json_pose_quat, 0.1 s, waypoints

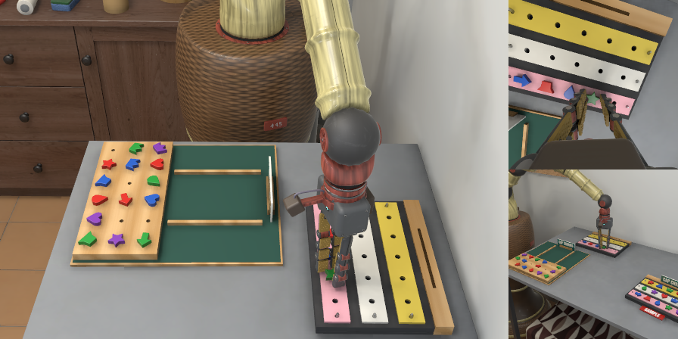R 760 -122 49, 0 0 -100, 100 -5 0, 28. Base. Camera 1393 -511 871, -72 28 -64, 35 94 1
{"arm": {"position": [0.760, -0.122, 0.049], "rotation": [0.000, -0.726, -0.687, -0.002], "gripper": 0.028}, "base": [0.000, 0.000, 0.000]}

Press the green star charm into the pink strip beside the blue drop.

{"arm": {"position": [0.755, -0.121, 0.033], "rotation": [0.002, -0.729, -0.684, 0.000], "gripper": 0.019}}
